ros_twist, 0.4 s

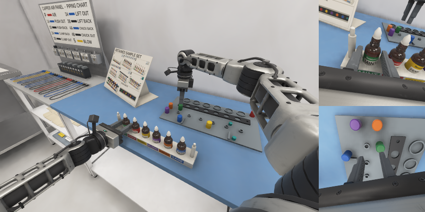R 522 -470 87, -1 1 -100, 67 -74 -1, 34. L 551 -171 46, 42 -89 -17, -91 -42 0, 41. Base. Camera 114 -50 423, 69 -47 -55, -57 -82 0

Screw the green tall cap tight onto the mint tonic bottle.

right_twist: {linear: {x: 0.034, y: -0.033, z: -0.041}, angular: {x: 0.01, y: 0.00, z: 0.32}}
right_gripper: {position: 0.034}
left_twist: {linear: {x: 0.000, y: 0.000, z: 0.000}, angular: {x: 0.00, y: 0.00, z: 0.00}}
left_gripper: {position: 0.041}
cmd_vel: {linear: {x: 0.000, y: 0.000}, angular: {z: 0.000}}
